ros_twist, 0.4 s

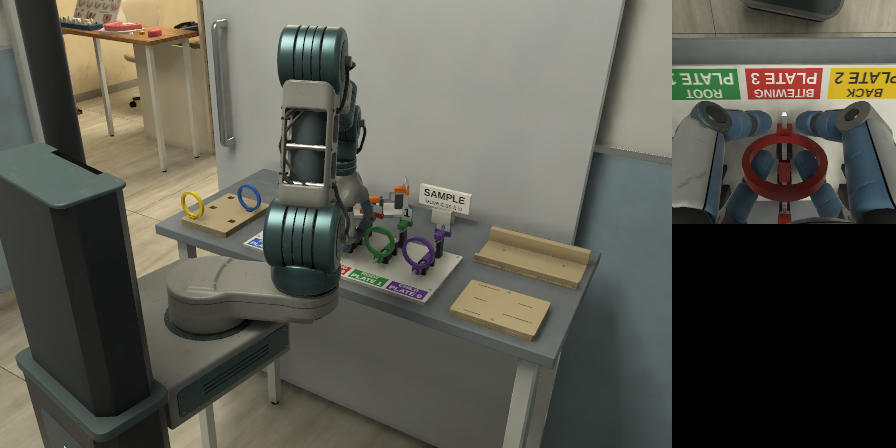R 430 18 60, 5 1 -100, 58 81 4, 38, tips 0 -29 157, 28 0 157, 0 28 157, -28 0 158. Base. Camera -461 -725 682, 68 58 -45, 65 -76 1

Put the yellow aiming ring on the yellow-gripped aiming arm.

twist: {linear: {x: 0.000, y: 0.000, z: 0.087}, angular: {x: 0.00, y: 0.00, z: 0.00}}
gripper: {position: 0.036}
thumb: {thumb_x: 0.000, thumb_y: 0.000, thumb_z: 0.000}
index: {index_x: 0.000, index_y: 0.000, index_z: 0.000}
middle: {middle_x: 0.000, middle_y: 0.000, middle_z: 0.000}
ring: {ring_x: 0.003, ring_y: 0.000, ring_z: 0.000}
cmd_vel: {linear: {x: 0.000, y: 0.000}, angular: {z: 0.000}}
